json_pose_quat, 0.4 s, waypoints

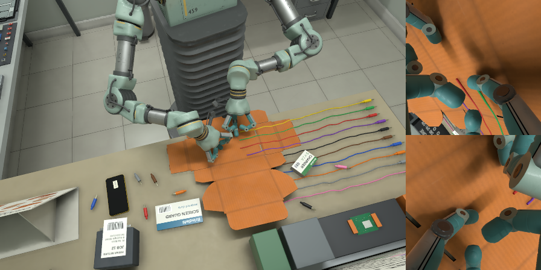R 501 -115 18, 10 43 -90, 92 30 25, 10, tips 0 -1 147, 17 9 108, -17 9 108. L 474 -33 24, 53 -26 -81, -81 10 -57, 9, tips 0 0 146, 17 -9 108, -16 -10 108. Base. Camera 926 -297 944, -47 13 -87, 38 92 -7
{"right": {"position": [0.501, -0.115, 0.018], "rotation": [0.081, -0.555, -0.801, -0.210], "gripper": 0.010, "thumb": [0.000, -0.001, 0.147], "index": [0.017, 0.009, 0.108], "middle": [-0.017, 0.009, 0.108]}, "left": {"position": [0.474, -0.033, 0.024], "rotation": [0.129, -0.607, 0.732, -0.282], "gripper": 0.009, "thumb": [0.000, 0.000, 0.146], "index": [0.017, -0.009, 0.108], "middle": [-0.016, -0.010, 0.108]}, "base": [0.000, 0.000, 0.000]}

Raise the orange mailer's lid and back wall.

{"right": {"position": [0.504, -0.128, 0.052], "rotation": [0.073, -0.532, -0.816, -0.213], "gripper": 0.033, "thumb": [0.000, -0.035, 0.157], "index": [0.017, 0.010, 0.109], "middle": [-0.017, 0.010, 0.108]}, "left": {"position": [0.466, -0.033, 0.003], "rotation": [0.129, -0.606, 0.732, -0.283], "gripper": 0.000, "thumb": [0.000, 0.000, 0.147], "index": [0.016, -0.010, 0.108], "middle": [-0.016, -0.010, 0.109]}}
